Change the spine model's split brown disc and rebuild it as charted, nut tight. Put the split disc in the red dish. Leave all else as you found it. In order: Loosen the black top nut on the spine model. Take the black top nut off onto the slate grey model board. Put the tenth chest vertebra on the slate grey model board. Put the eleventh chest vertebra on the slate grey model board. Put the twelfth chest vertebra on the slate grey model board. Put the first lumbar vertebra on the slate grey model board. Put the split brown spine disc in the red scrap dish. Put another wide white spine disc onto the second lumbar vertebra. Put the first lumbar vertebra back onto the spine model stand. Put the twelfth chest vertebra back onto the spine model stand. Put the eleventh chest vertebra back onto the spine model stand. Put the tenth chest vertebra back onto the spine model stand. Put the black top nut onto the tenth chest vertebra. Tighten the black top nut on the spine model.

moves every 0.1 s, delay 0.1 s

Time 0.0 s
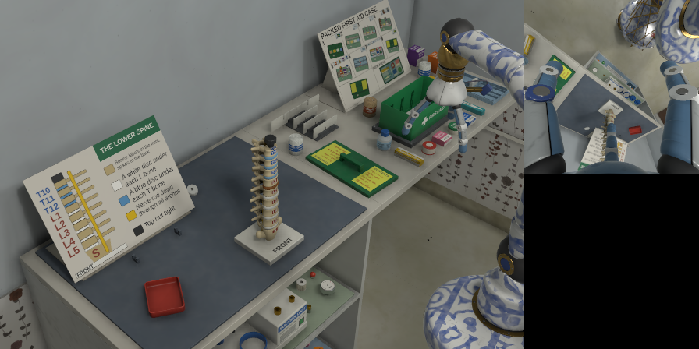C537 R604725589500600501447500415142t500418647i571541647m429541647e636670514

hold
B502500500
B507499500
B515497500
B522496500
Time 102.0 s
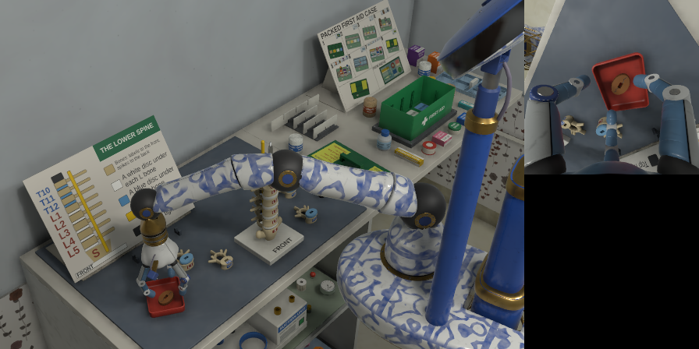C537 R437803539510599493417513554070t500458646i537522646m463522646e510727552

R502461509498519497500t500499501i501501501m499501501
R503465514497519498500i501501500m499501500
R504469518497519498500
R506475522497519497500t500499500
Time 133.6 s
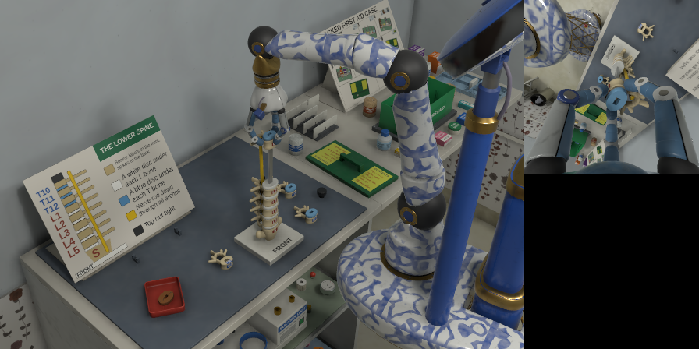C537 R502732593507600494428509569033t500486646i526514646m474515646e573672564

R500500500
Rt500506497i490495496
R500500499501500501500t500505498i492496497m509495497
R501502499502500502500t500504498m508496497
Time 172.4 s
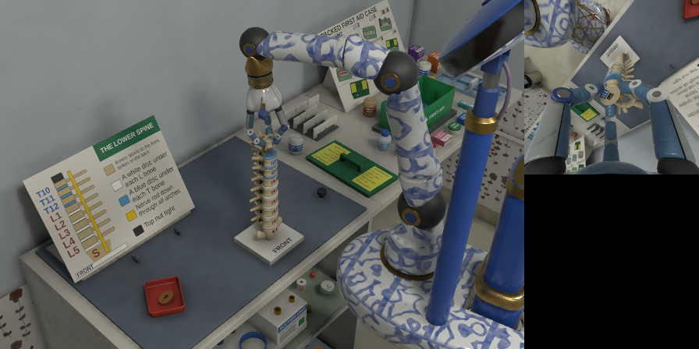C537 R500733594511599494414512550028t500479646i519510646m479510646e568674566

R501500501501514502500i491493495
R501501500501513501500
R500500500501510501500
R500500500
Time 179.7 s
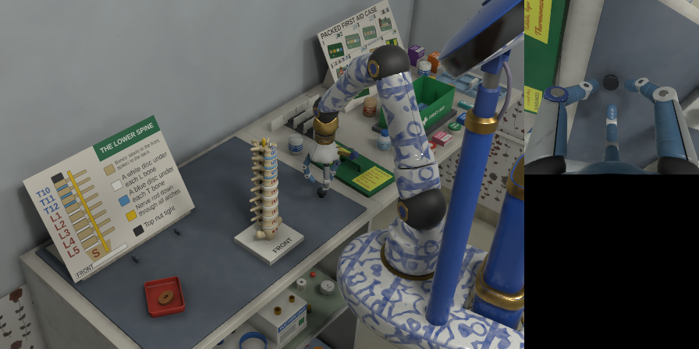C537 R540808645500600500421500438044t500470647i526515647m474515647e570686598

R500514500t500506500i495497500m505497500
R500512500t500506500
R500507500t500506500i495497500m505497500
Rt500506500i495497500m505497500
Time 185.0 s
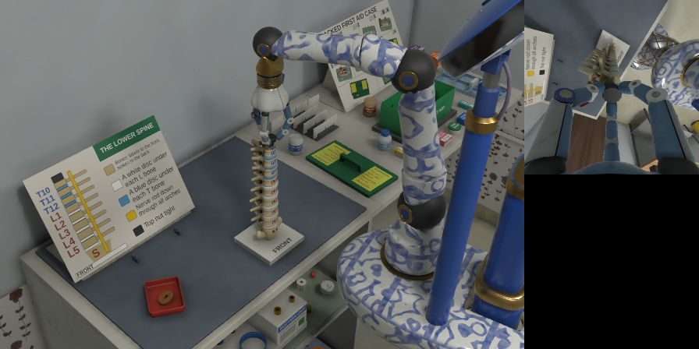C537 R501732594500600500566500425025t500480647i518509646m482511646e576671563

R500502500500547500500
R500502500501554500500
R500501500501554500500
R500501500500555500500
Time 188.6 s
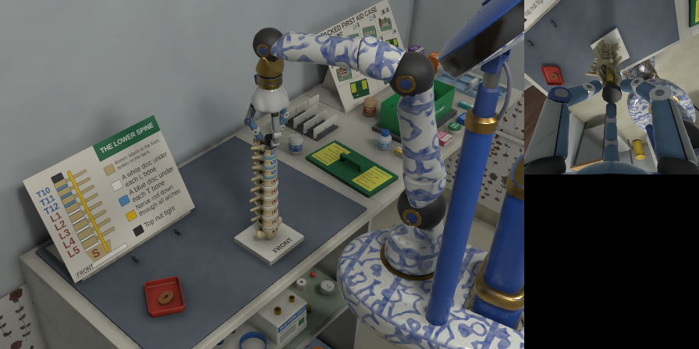C537 R501732594500600500598500478035t500475647i522509646m476513647e575671560

hold
hold
R500499500500492500500
R500498500500482500500
R500498500500467500500
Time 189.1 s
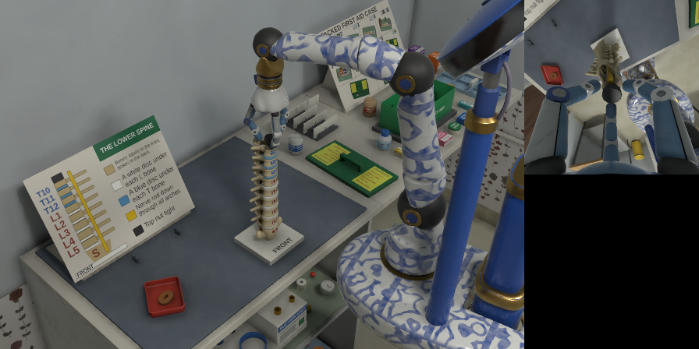C537 R501732594500600500598500479038t500473647i523513647m476513647e575671560

R500499500500453501500
R500500500499446501500
R500500500499444500500
R500500501500444500500
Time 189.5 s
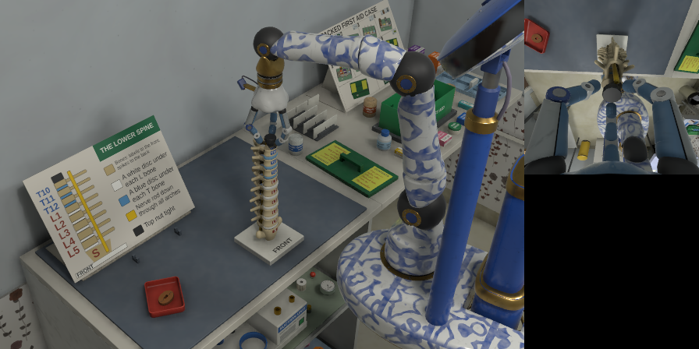C537 R501732594500600500591500542038t500473647i523513647m476513647e575671560

R500499500500444500500
R501499500500445500500
R500500500499445500500
R500500500499445500500
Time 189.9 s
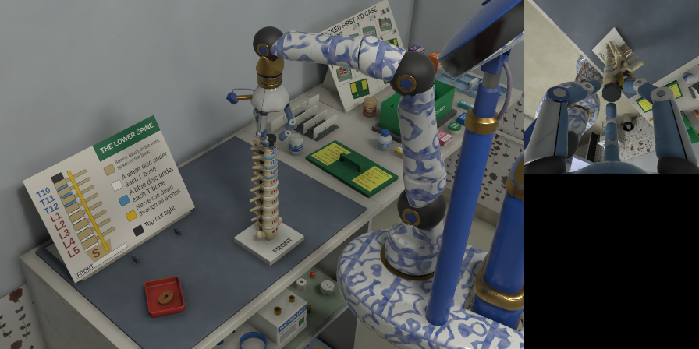C537 R501732594500600500531500595038t500473647i523513647m476513647e575671560

R500500500499444500500
R500500500500444500500
R500500500500444500500e502500504
R500500500499444500500
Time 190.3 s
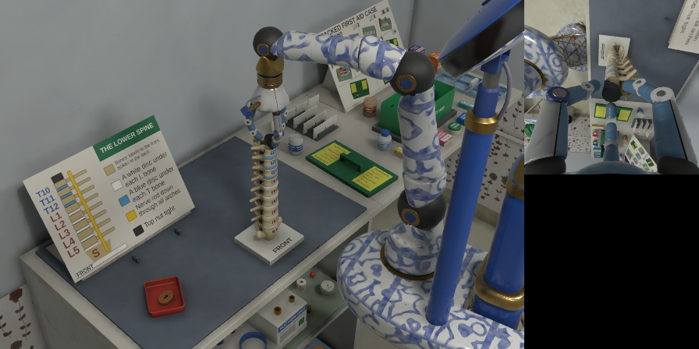C537 R501732594500600500453500588038t500473647i523513647m476513647e575671561

R500500501499445500500
R500500500499445500500
R500500500500444500500
R500499500500444500500
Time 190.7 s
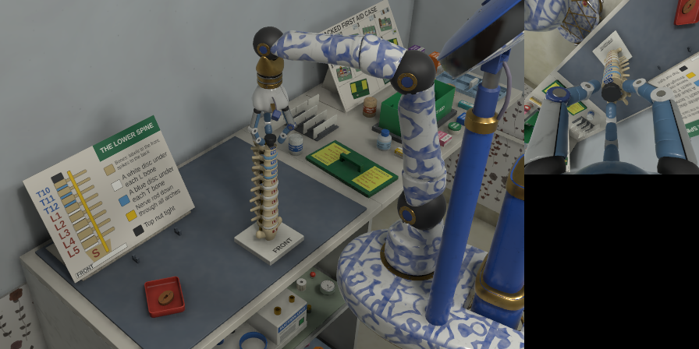C537 R501732594500600500404500526038t500473647i523513647m476513647e576671562

R500499500500444500500
R500500500499445500500
R500500500499444500500
R500500500500444500500
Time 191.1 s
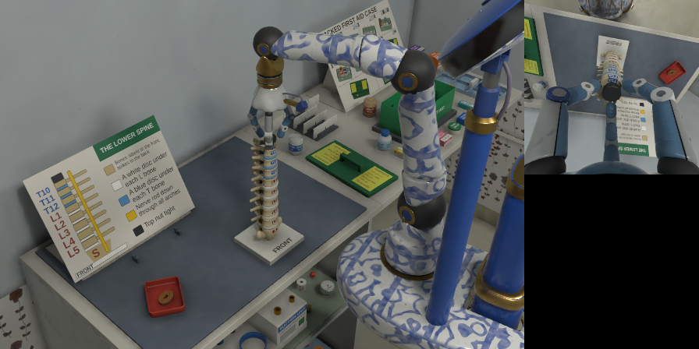C537 R501732594500600500410500456038t500473647i523513647m476513647e576671562

R500500500500445500500
R500500500500445500500
R500500500499444500500
R501500500499444500500
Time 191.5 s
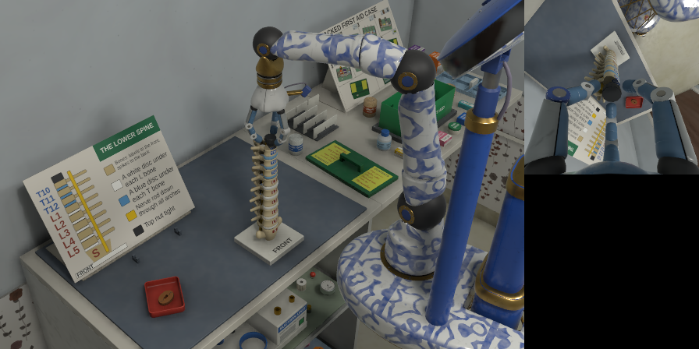C537 R501732594500600500480500402038t500473647i523513647m476513647e576671563

R500499500500445501500t500504500i497498500m503499500
R500499500500444501500t500506500i495497500m505498500
R500500500500448500500t500506500m505498500
R500500500500467500500t500506500i495497500m505497500
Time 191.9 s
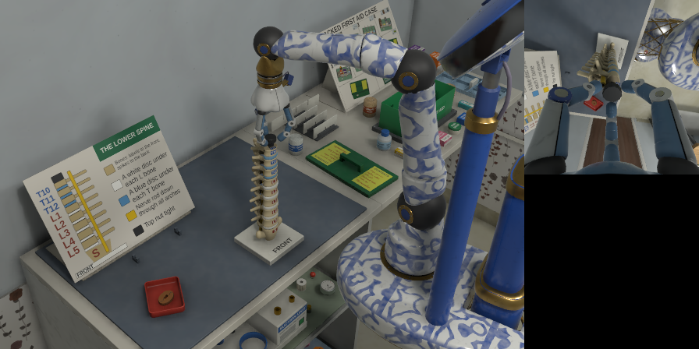C537 R501732594500600500557500418033t500476647i521512647m478512647e576671563

R500500500500487500500t500506500i495497500m505497500
Rt500502499i497498499m503498499
Rt500505497i493495496m507497496
R500500500500505500500t500509495i490493494m512495494
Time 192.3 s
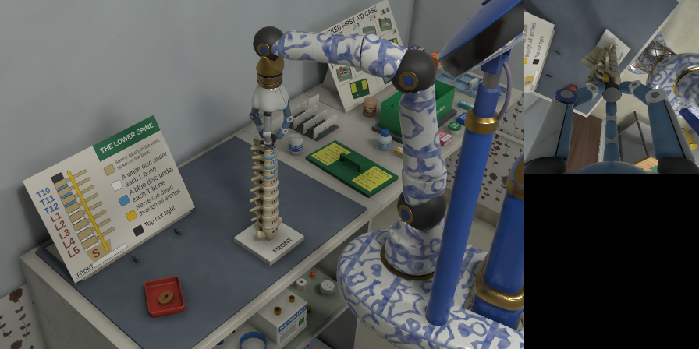C537 R501732594500600500579500439027t500480648i518511648m481510648e576671563

R500500500500524500500t500508496m511495495
R500499500500544500500t500507497i492494496m509495496
R500499500500554500500i491496496
R500499500500557500500m507495496
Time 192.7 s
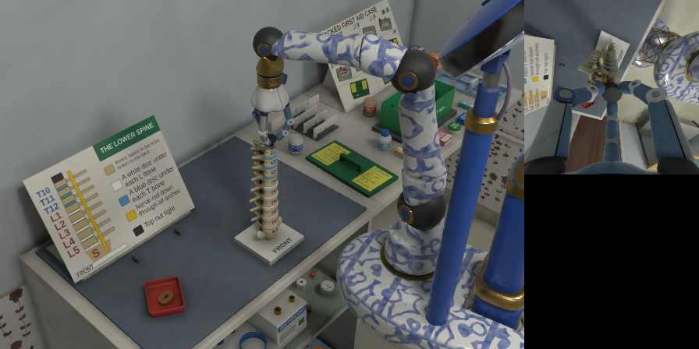C537 R501732594500600500555500417025t500480646i519509647m482511647e576671563

R500499500501557500500t500506498i491497496
R500499500501558500500m506495497
R500499500500558500500
R500499500500557500500
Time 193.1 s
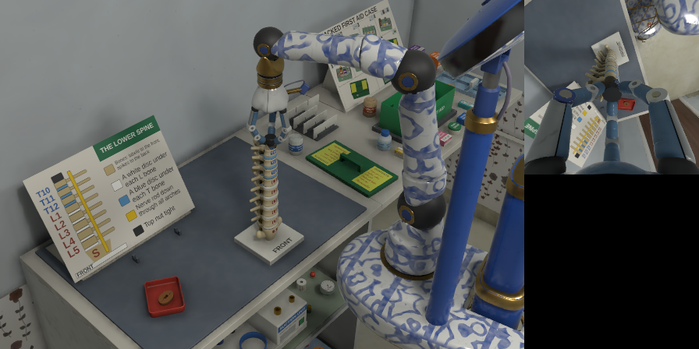C537 R501732594500600501475500403026t500480647i519510647m482511646e576671562

R500499500500557500500
R500499500500557500500m506495497
R500499500500557500500
R500499500500557500500
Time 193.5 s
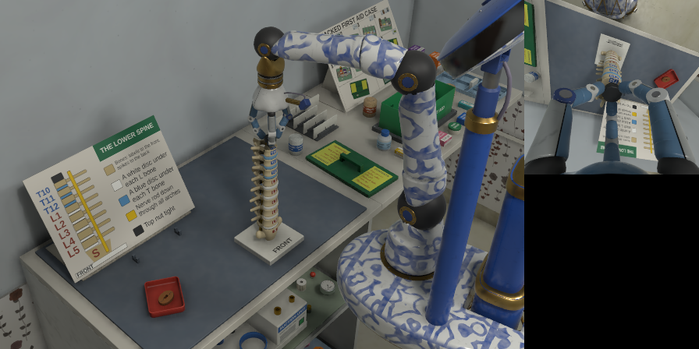C537 R501732594500600500417500445026t500480647i519510647m482511646e576671562

R500499500500557500500
R500500500500557499500
R500500500500557499500t500506497i491498497m505494497
R499500500500557500500
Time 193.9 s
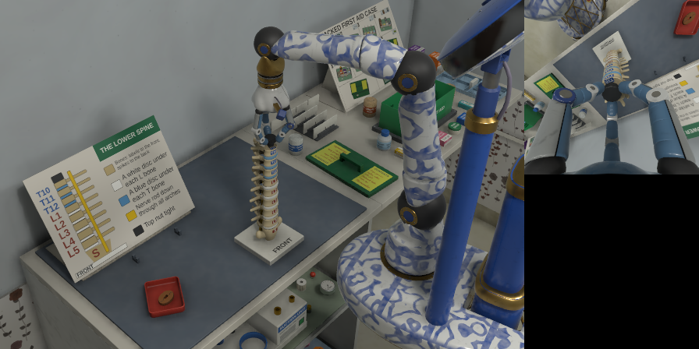C537 R501732594500600500406500534026t500479647i519510647m482511646e576671561

R500499500500557500500
R500499500500557500500
R500499500501557500500
R500499500501557500500
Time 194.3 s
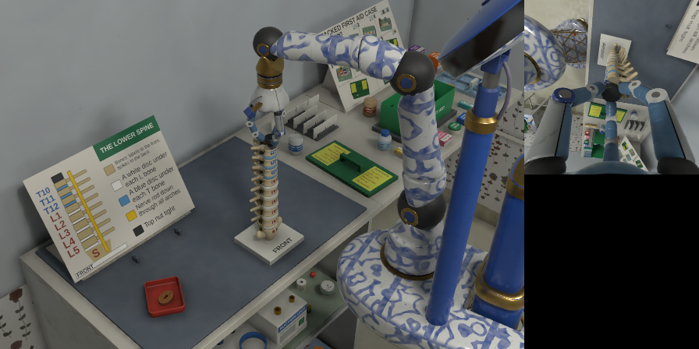C537 R501732594500600500462500593026t500479647i517510647m481510646e575671561

R500499500500558500500i494497497
R500499500500558500500
R500499500501557500500
R501500500501557500500
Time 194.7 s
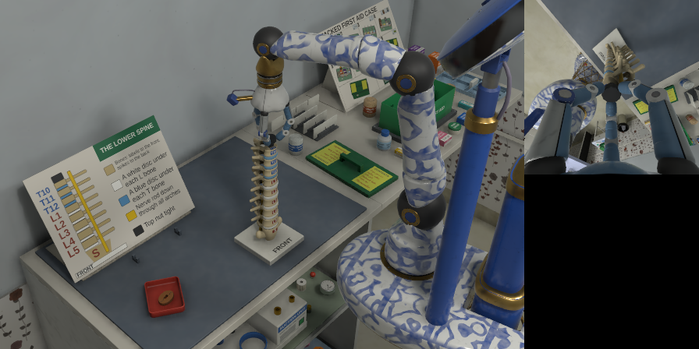C537 R501732594500600500544500590026t500480646i519509646m481511646e575671561

R501500500500557500500i492500498m507494497
R501500500500553500500t500504499i494500499m505496498
R501500500500534500500t500501499i498500499m502499499
R500499499500513500500t500499500i501500500m499500500
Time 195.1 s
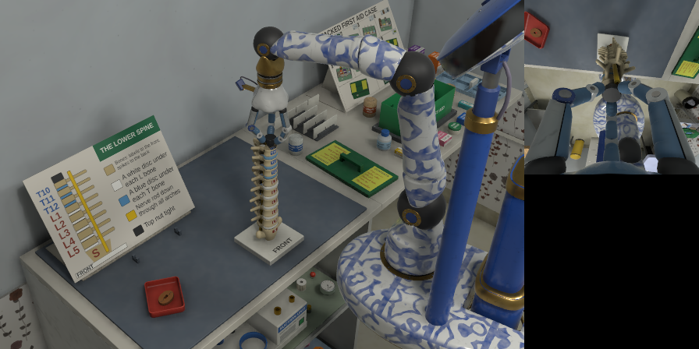C537 R501732594500600500595500530026t500480646i518509646m481511647e575671560

Rt500499500i501500500m499501500
R500500500t500498500i501501500m498501500
Rt500498500i502501500m497501500
Rt500496500i503502500m497502500
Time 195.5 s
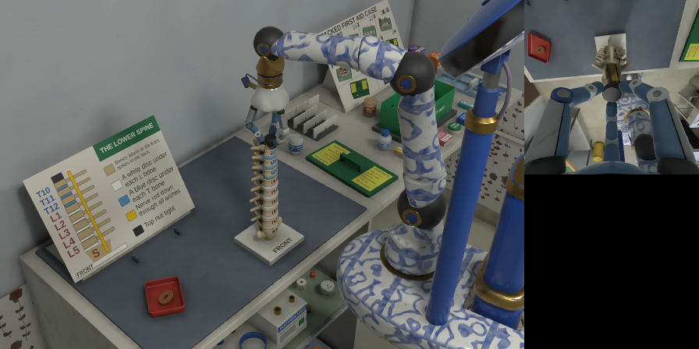C537 R501732594500600500598500519030t500478646i520509647m479512647e575671560

Rm498501500
Rt500497500i502502500
Ri501502500
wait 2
R500499500500479500500i500501500
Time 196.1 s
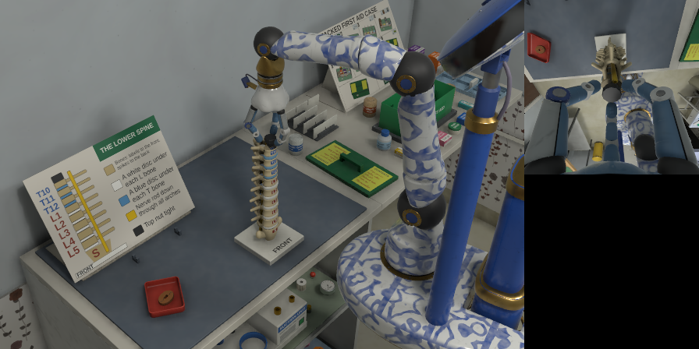C537 R501732594500600500598500519037t500473647i523512647m477513647e575671560

R500499500500457500500
R500500500500448500500
R500500500500447500500
R500500500499447500500
